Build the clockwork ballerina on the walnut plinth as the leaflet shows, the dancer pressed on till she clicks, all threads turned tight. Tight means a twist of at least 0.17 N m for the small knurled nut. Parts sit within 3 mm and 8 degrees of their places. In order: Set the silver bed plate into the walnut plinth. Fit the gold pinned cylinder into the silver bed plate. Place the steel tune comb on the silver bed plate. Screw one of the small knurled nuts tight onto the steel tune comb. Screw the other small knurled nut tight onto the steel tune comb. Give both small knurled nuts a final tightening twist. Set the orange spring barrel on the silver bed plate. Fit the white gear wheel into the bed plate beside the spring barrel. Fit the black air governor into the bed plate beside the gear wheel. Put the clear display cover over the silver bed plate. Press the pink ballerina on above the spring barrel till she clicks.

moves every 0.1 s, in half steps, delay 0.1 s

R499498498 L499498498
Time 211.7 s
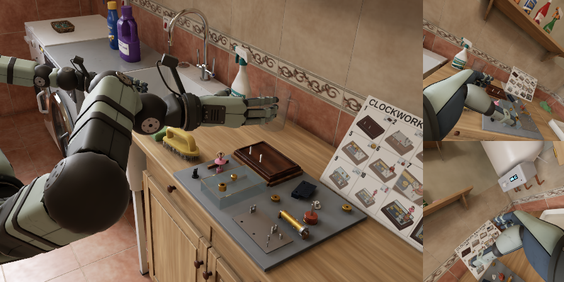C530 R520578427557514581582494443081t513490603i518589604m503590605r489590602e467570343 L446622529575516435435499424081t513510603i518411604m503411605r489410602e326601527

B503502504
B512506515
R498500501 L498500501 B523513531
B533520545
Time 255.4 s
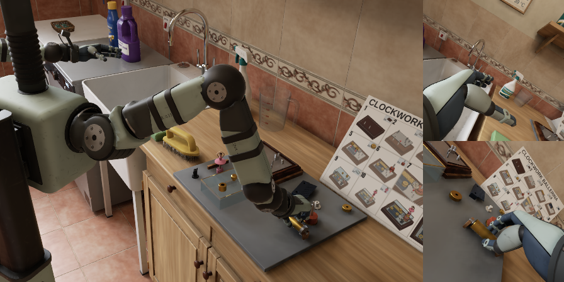C530 R560680457513598517584480551016t513525604i519553605m505554605r491534551e508578439 L416622606593516466466499406081t513510603i518411604m503411605r489410602e304601560

Rr500500498
R499496498
R497482499r500501498e499490518
R497466503e495480536
R495458530e487468547
R494458559t502514496r500501498e480464551
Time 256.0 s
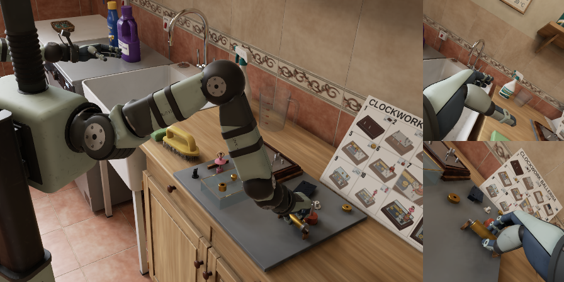C530 R560676457513598517584480551016t512525604i519553605m505554605r491534549e507576443 L416622606593516467466499406081t513510603i518411604m503411605r489410602e304601560

R490466582
R489476595
R489484601
R492486603
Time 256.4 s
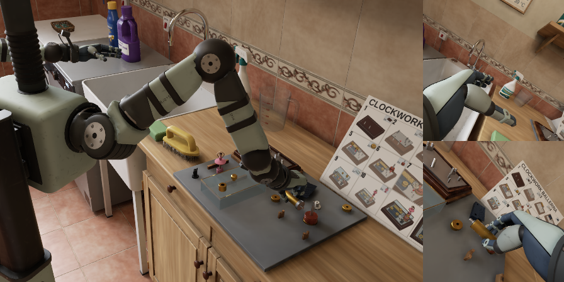C530 R558670473513598517584480551016t513524604i519553605m505553605r491535547e503569455 L416622606593516467466499406081t513510603i518411604m503411605r489410602e304601560

R490488603
R490488603
R490486603
R490486603500502500500e473496561
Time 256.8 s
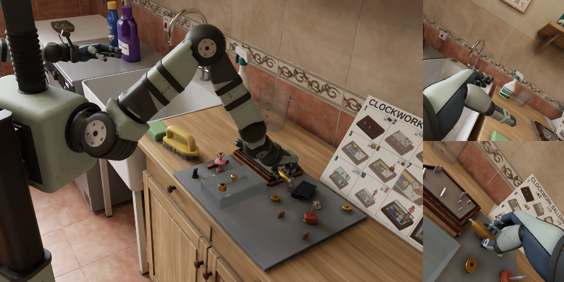C530 R557668496513598517584480551016t513524604i519553605m505553605r491535547e498566470 L416622606593516467466499406081t513510603i518411604m503411605r489410602e304601560

R490488603e473498556
R491486601
R492488596
R491492590
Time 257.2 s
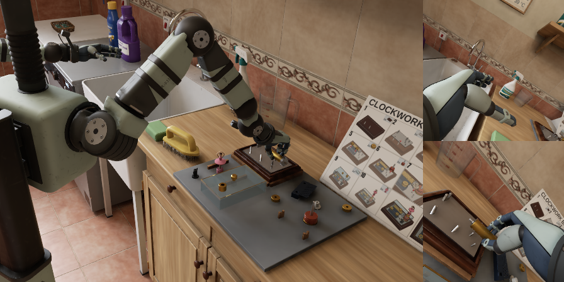C530 R555665518513598516584480551016t513524604i519553605m505553605r491535547e492566482 L415622606593516467466499406081t513510603i518411604m503411605r489410602e304601560

R492498575
R494502561
R497512536
R497520514
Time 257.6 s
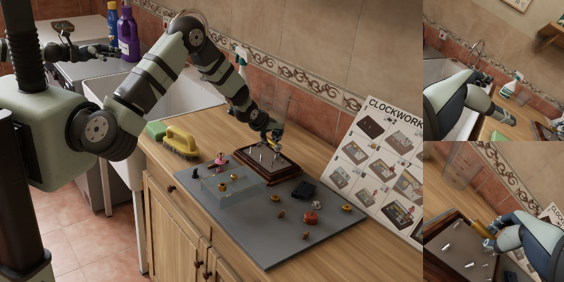C530 R553665535513598516584480550016t513524604i519553605m505553605r491535547e487568492 L415622606593515467466499406081t513510603i518411604m503411605r489410602e304601560

R498514501
hold
Rt500515496r500501500
hold
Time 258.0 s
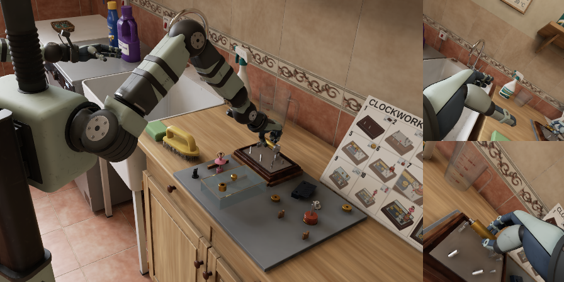C530 R553668537513598516584480551016t513524604i519553605m505553605r491535547e488571494 L415622606593516466466499406081t513510603i518411604m503411605r489410602e304601560

R501498497
hold
hold
hold
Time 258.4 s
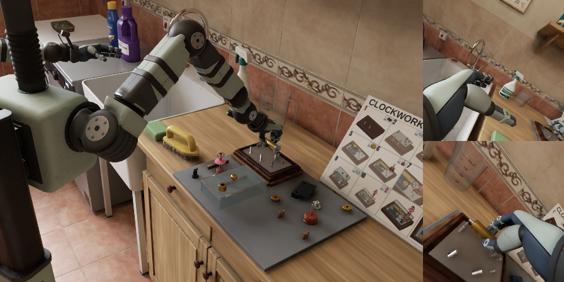C530 R553668537513598516584480551016t512525605i519553605m505553605r491536547e488571494 L415622606593515466466499406081t513510603i518411604m503411605r489410602e304601560

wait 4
R499506498501498502500
R499514498503498501500
R499520498503498501500
R499522498503496501500
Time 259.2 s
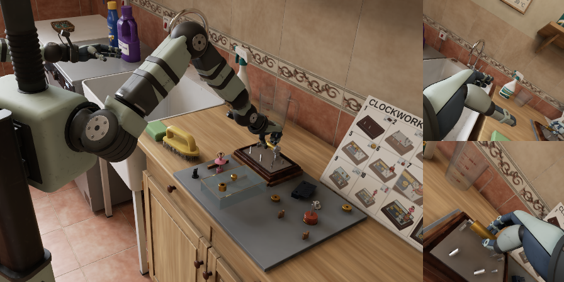C530 R553670537513598518584480551016t512525605i519553605m505553605r491536547e489572494 L415622606593515466466499406081t513510603i518411604m503411605r489410602e304601560

R499520498
R500520496
hold
R501516497
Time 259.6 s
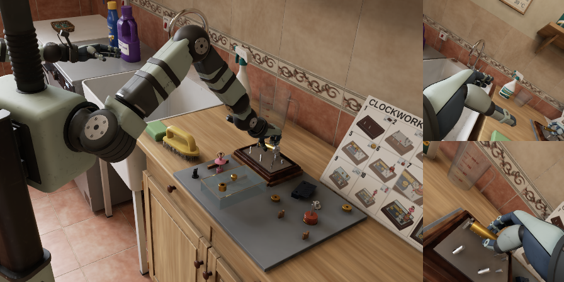C530 R553672537512597519583479552014t512526604i519553605m505553605r491536547e491574494 L415622606593515467466499406081t513510603i518411604m503411605r489410602e304601560

Rt502510497i499492498m500495499
Rt501505498i500493498
Rm500498500
Rt501506498
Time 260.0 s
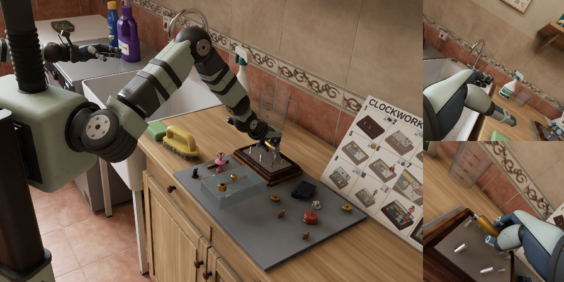C530 R553674537512598518583480552001t513533602i519548604m505546603r491536547e491575495 L415622606593515466466499406081t513510603i518411604m503411605r489410602e304601560

Rm500499500
Rm500499500
Rt500504499m500498500
R497496497i499497499m500498499
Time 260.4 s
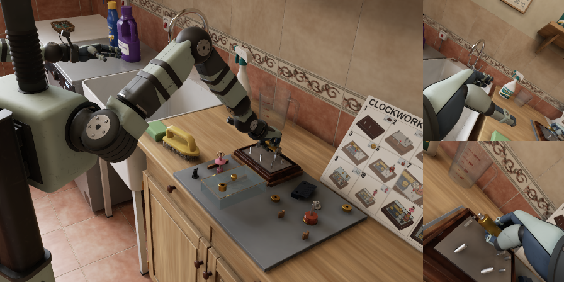C530 R553674537512598518583480552000t513536602i519545603m505545603r491536547e491575495 L416622606593516466466499406081t513510603i518411604m503411605r489410602e304601560

R495498498m500497499
R495498498m500498499
R495498498t501505499
R497498497
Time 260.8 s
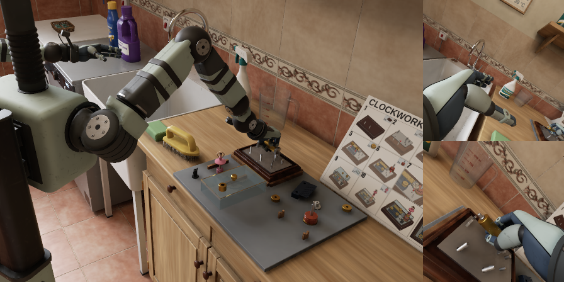C530 R552674537512598518583480552000t513536602i519545603m505544603r491536547e491575495 L415622606593515466466499406081t513510603i518411604m503411605r489410602e304601560

Ri499496499
R504498498
hold
Rt501506498i500495499m500498500
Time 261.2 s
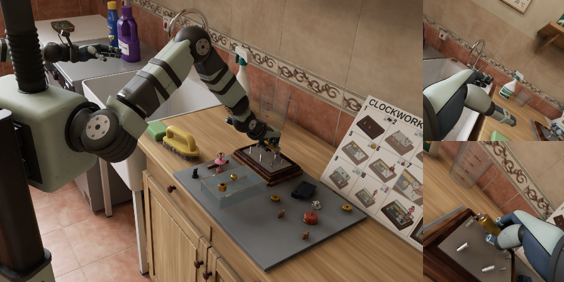C530 R552674537512598519583480552000t513536603i519545604m505544603r491536547e491575495 L415622606593515466466499406081t513510603i518411604m503411605r489410602e304601560

hold
hold
Ri499494498m500497499
Rt501507498
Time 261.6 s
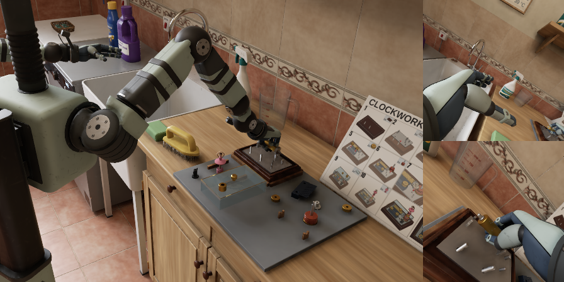C530 R552674537512598519583480552000t513536603i520545604m505544604r491536547e491575495 L415622606593516466466499406081t513510603i518411604m503411605r489410602e304601560

Rm500496498
hold
Rt501508497
Rt501506498i499496499m500498499
Rt500502500i500499500m500499500
Rt500499500i500500499m500501500
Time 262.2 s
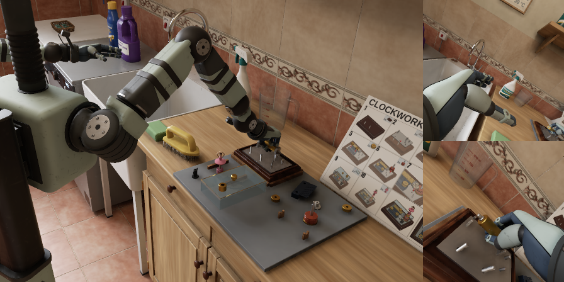C530 R552674537512598519583480552000t513535603i520545604m505543603r491536547e491575495 L415622606593515466466499406081t513510603i518411604m503411605r489410602e304601560

Ri500500499
Rt500500499i500501500m500501500
Rt500499500m500501500
Rt500497500i500503500m500503500
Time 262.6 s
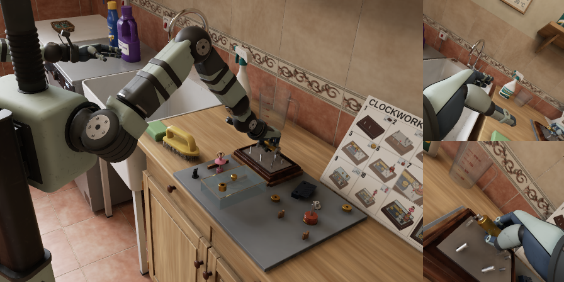C530 R552674537512598519583480552000t512534603i520546604m505544603r491536547e491575495 L415622606593515466466499406081t513510603i518411604m503411605r489410602e304601560

Rt500495500i500504500m500504500
hold
Rt500497500i500502500
hold
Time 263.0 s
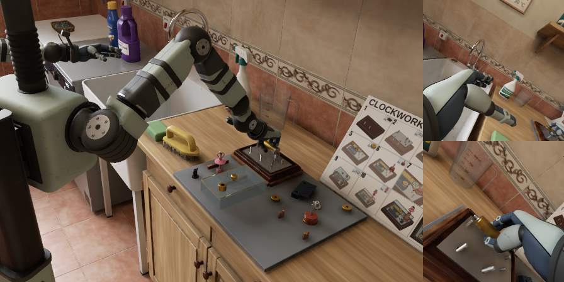C530 R552674537512598519583480552007t512529603i520550604m506548604r491536547e491575495 L415622606593515466466499406081t513510603i518411604m503411605r489410602e304601560

hold
Rt500501500
hold
Rt501502500
hold
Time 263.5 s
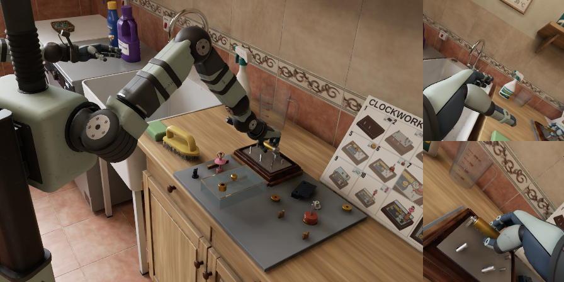C530 R552674537512598519583480552009t512528603i520550604m506549604r491536547e491575495 L415622606593515466466499406081t513510603i518411604m503411605r489410602e304601560

Rt501502500
hold
hold
Rt500498500i500503501m500504501r500499503
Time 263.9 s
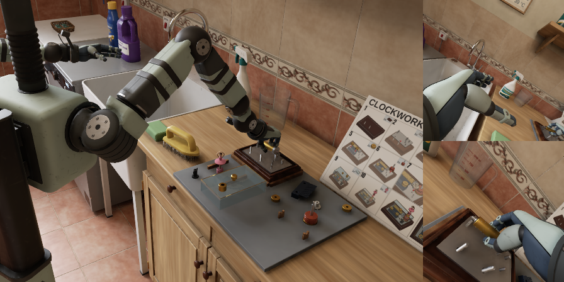C530 R552674537512598519583480552008t513529604i520551604m506549604r491536547e491575495 L415622606593515466466499406081t513510603i518411604m503411605r489410602e304601560

Rt500496500i500504501m500506501r500498505
Rt500494500i499504501r500498506
Rt500494500r500499505
Rt500496501i500501500r500499504
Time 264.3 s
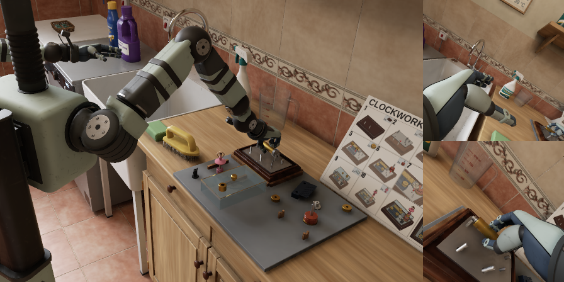C530 R552674537512598519583480552017t513525604i520555605m506554605r491534552e491575495 L415622606593515466466499406081t513510603i518411604m503411605r489410602e304601560

Rt500499501
Rt500501501
Rt500502500
hold
hold
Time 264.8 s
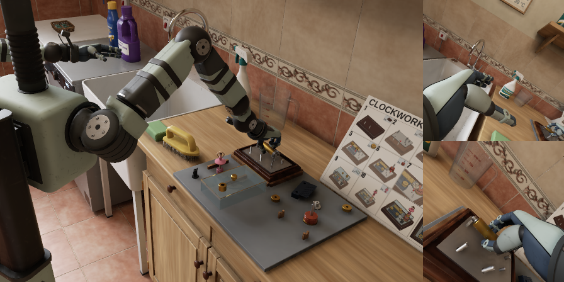C530 R552674537512598519583480552019t513523605i520555605m506555605r491533555e491575495 L415622606593515466466499406081t513510603i518411604m503411605r489410602e304601560

Rt500498500i500502500m500502500
Rt500498500
hold
hold
hold
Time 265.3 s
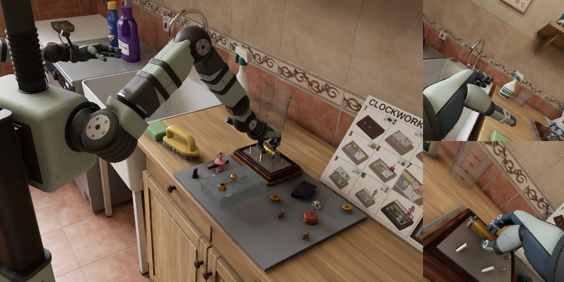C530 R552674537512598519583480552023t513522605i520557605m506557605r491533555e491575495 L415622606593515466466499406081t513510603i518411604m503411605r489410602e304601560

R502500499
hold
hold
hold
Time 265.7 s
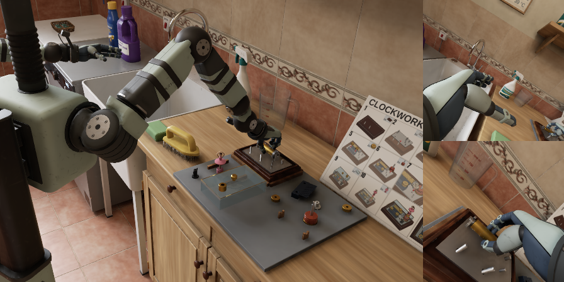C530 R553674538512598519583480552023t513521605i520557605m506557605r491533555e491575495 L415622606593515466466499406081t513510603i518411604m503411605r489410602e304601560

R498498496
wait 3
Rt500497500i500503500m500503500
Rt500494500i500507500m500507500
Rt500490500i500510500m500510500
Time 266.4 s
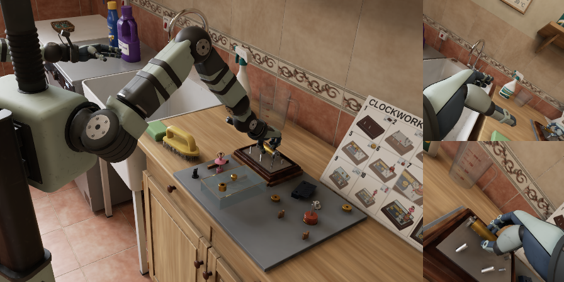C530 R552674537512598519583480552026t513520605i520558605m506558605r491533555e491575495 L415622606593515466466499406081t513510603i518411604m503411605r489410602e304601560

Rt500489500i500511500m500511500
Rt500488500i500511500m500511500
Rt500488500i500511500m500511500
Rt500488500i500511500m500511500
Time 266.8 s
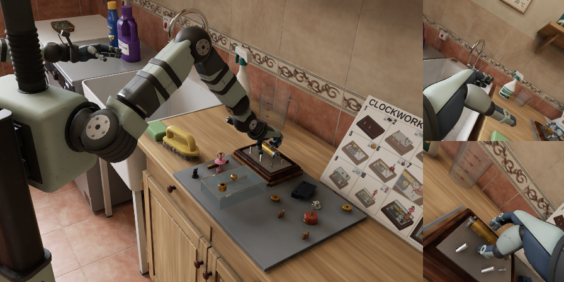C530 R552674537512598519583480552051t512508605i520572606m506571605r491533555e491575495 L415622606593515466466499406081t513510603i518411604m503411605r489410602e304601560

Rt500488500i500511500m500512500
Rt500489499i500511499m500512500
Rt500491498i500508499m500509500
hold
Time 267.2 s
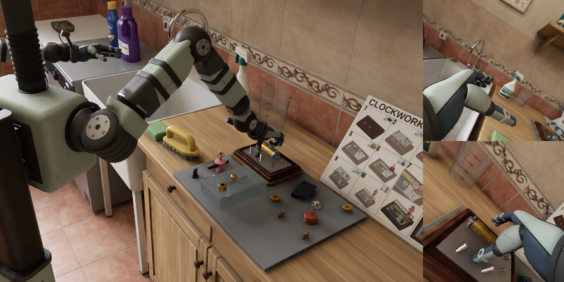C530 R552674537512598519583480552080t512493604i520586605m506586605r491533555e491575495 L415622606593515466466499406081t513510603i518411604m503411605r489410602e304601560

hold
hold
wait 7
R498490496
R497474493
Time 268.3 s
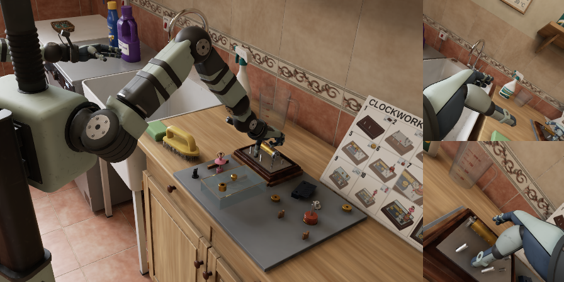C530 R552674537512598519583480552081t512489603i520589604m506589605r491533555e491575495 L415622606593515466466499406081t513510603i518411604m503411605r489410602e304601560

R502466478498496501500
R513466453494492502500
R530476430491486506500
R541492416490480506500
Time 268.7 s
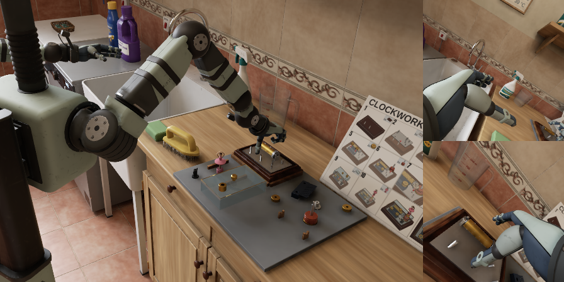C530 R553668533511598517582481555081t512489603i520589604m506589605r491533555e491570490 L415622606593515466466499406081t513510603i518411604m503411605r489410602e304601560

R547504409488476507500
R549508409486474508500
R548508411485476506500
R543508415487478505500
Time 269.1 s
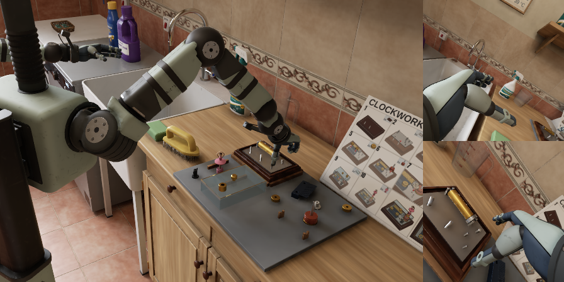C530 R563668515503600509572491569081t512489603i520589604m506589605r491533555e500571478 L416622606593516466466499406081t513510603i518411604m503411605r489410602e304601560

R535510427491482504500
R529514439492486501500
R521518455494490500500
R512522476
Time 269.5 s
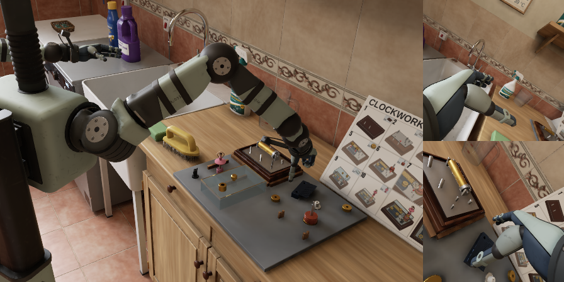C530 R571670499500600501562499579081t512489603i520589604m506589605r491533555e507577469 L416622606593516466466499406081t513510603i518411604m503411605r489410602e304601560

R503518492
R499508498500500500500
hold
hold
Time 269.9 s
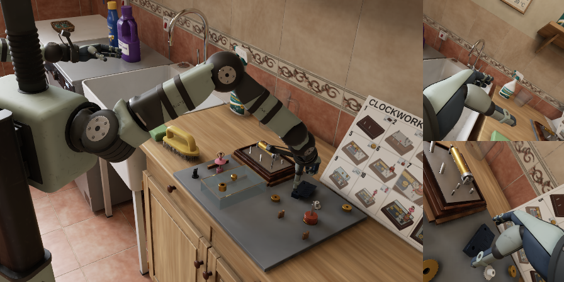C530 R573674496499600500560500580081t512489603i520589604m506589605r491533555e509581467 L416622606593516466466499406081t513510603i518411604m503411605r489410602e304601560

hold
hold
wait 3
R496498502
hold
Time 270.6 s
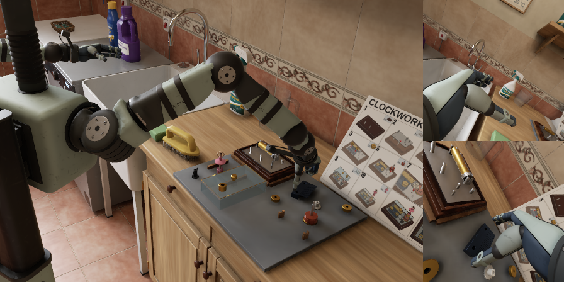C530 R573674496499600500560500580081t512489603i520589604m506589605r491533555e509581467 L416622606593516466466499406081t513510603i518411604m503411605r489410602e304601560

hold
hold
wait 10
R499518498
R499538498
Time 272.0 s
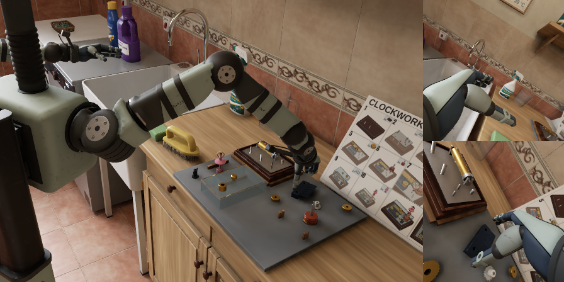C530 R572674496499600500560500580081t512489603i520589604m506589605r491533555e509581468 L416622606593516466466499406081t513510603i518411604m503411605r489410602e304601560

R499540498
R499528498
R497514499500498500500
hold
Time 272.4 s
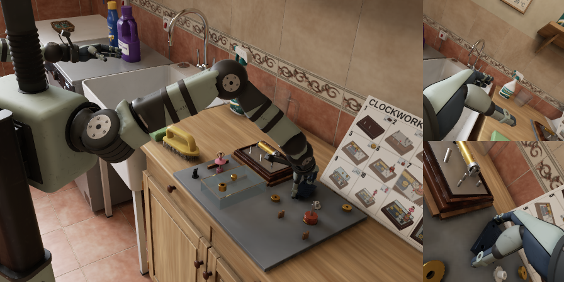C530 R573682496499600500560501580081t512489603i520589604m506589605r491533555e512586468 L416622606593516466466499406081t513510603i518411604m503411605r489410602e304601560

R497498499500500500500
hold
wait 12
Rt500507502i499498501m500498500
Rt500510502i499495501m500495500
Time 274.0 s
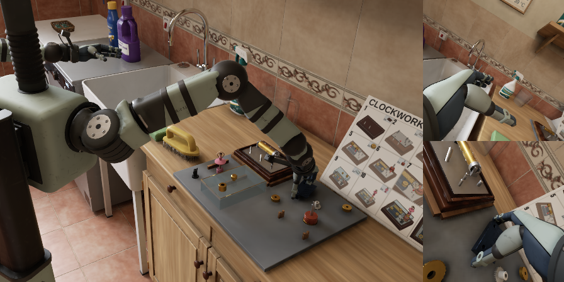C530 R572682496499600500560501580081t512489603i520589604m506589605r491533555e512586468 L416622606593516466466499406081t513510603i518411604m503411605r489410602e304601560

hold
Ri500495500m500495500
Rt500499500i500501500m500495500
Rt500504501i500498501m500498500
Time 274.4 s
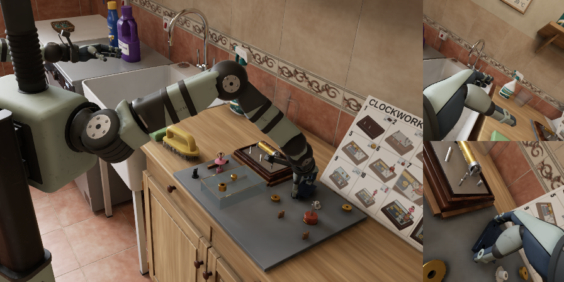C530 R572682496499600500560501580076t512496604i520584605m506584605r491533555e512586468 L416622606593516466466499406081t513510603i518411604m503411605r489410602e304601560

Rt501516502i500493502m499494501r500501498
Rt501527501i500487502m499489500r500500497
Rt501530500i499486502m500487500
Rr500500498
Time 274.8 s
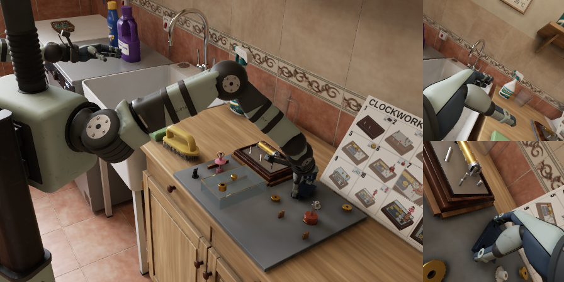C530 R572682496499600500560501580073t513497605i520584606m505583605r491534553e512586468 L416622606593516466466499406081t513510603i518411604m503411605r489410602e304601560

Rt501528500m500487500r500500498
Rr500500498
Rr500500498
hold
R499496498r500501498
R498482501500498500500
R496466502500492500500
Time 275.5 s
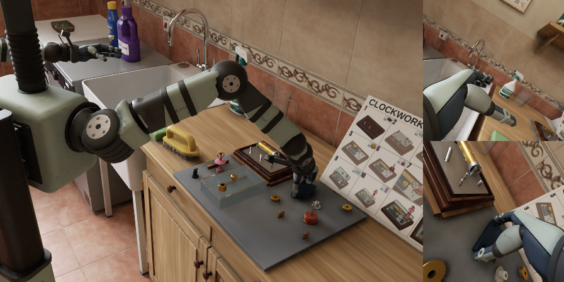C530 R572682496499600500560501580073t513498605i520584606m506583605r491534550e512586468 L416622606593516466466499406081t513510603i518411604m503411605r489410602e304601560

R486448512500478500500r500501498
R475438523499466498500
R466444538501458497500
R460460544500454500500
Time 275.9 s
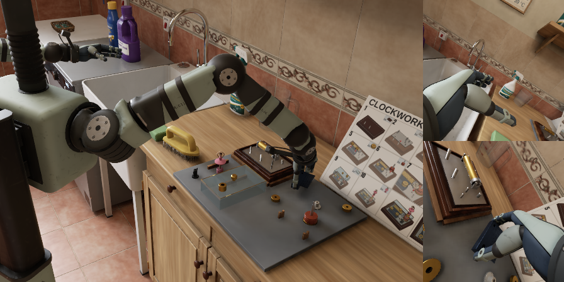C530 R570673499499600499547501588073t513498605i520584606m506583605r491535547e509581468 L416622606593516466466499406081t513510603i518411604m503411605r489410602e304601560

R459474547500452500500
R459480547500452500500
R458484545501452502500
R458486545501452502500
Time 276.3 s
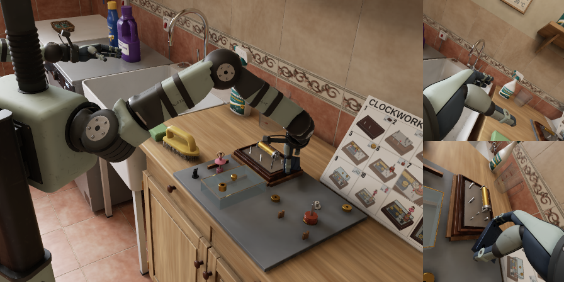C530 R562667509500600499514501599073t513498605i520584606m506583605r491536547e508580470 L416622606593516466466499406081t513510603i518411604m503411605r489410602e304601560

R458488545500452500500
R455488549500452500500
R454486551500452500500
R453488554500454500500
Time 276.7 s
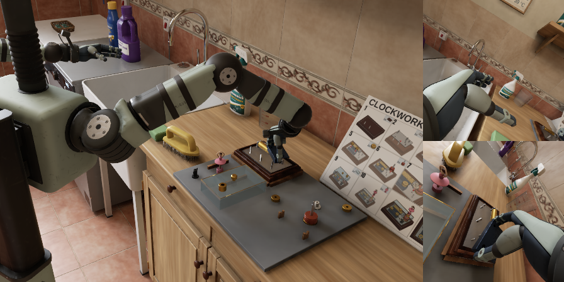C530 R553665519499600499479501598073t513498605i520584606m506583605r491536547e509584474 L416622606593516466466499406081t513510603i518411604m503411605r489410602e304601560

R454492551500460500500
R460498544500468500500
R473508528503480501500t500527500r500501500
R486516512503490501500
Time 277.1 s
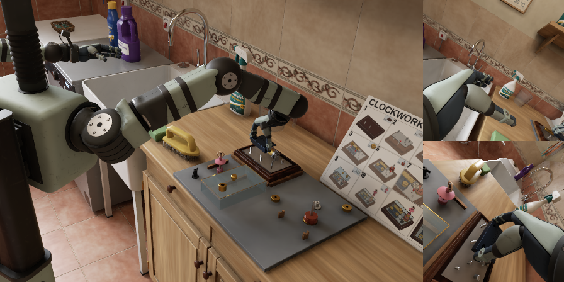C530 R544663530500600499450501587073t513498605i520584606m506583605r491536547e509588479 L416622606593516466466499406081t513510603i518411604m503411605r489410602e304601560

R494512500
hold
hold
hold
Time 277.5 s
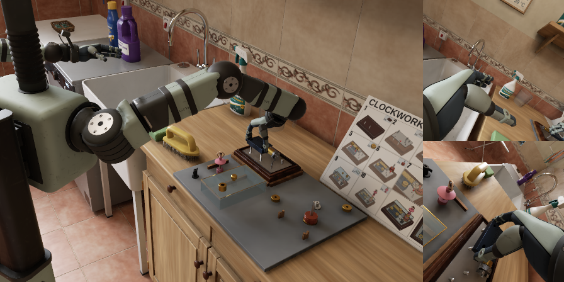C530 R542666532499600500447500584073t512498605i520584606m506583605r491536547e510591480 L416622606593516466466499406081t513510603i518411604m503411605r489410602e304601560

hold
R498508496498500501500
R498516496495502504500
R497518499
R497514499
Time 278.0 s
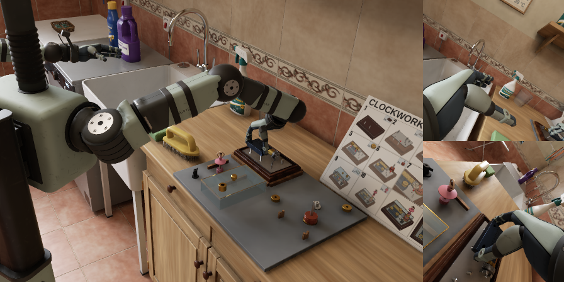C530 R542668532497600497447501585073t512498605i520584606m506583605r491536547e511593480 L416622606593516466466499406081t513510603i518411604m503411605r489410602e304601560

R497508499
hold
hold
hold
hold
